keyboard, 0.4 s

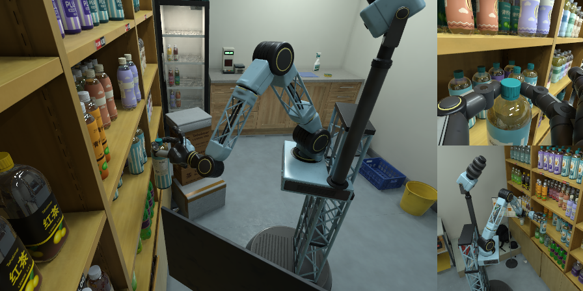R -235 544 899, -80 0 60, 60 0 80, 23, tips 0 -24 175, 30 95 176, 0 22 178, -30 95 176. Base. Camera 1832, 2 52 85, 100 -3 0

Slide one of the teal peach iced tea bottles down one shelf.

> a71 f36 w1 e5 x15
